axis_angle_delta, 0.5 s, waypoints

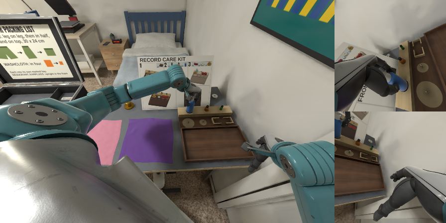R 459 -79 148, 1 0 -100, 100 0 1, 96, tips 15 -12 123, 21 106 124, 4 106 125. L 574 252 107, 2 1 -100, -98 21 -2, 33, tips 16 -24 124, 22 -71 125, 4 -73 125. Base. Head 40 49. Camera 135 50 562, 51 43 -75, 64 -76 0

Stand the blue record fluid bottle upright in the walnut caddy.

right thumb: 0.0 0.0 0.0
left position: 0.0 -0.1 -1.1; gripper: 1.9; thumb: 0.1 -1.1 -0.3; index: -0.1 0.9 -0.2; middle: 0.0 0.4 -0.1
base: 0.0 0.0 0.0
head: -0.1 -0.1
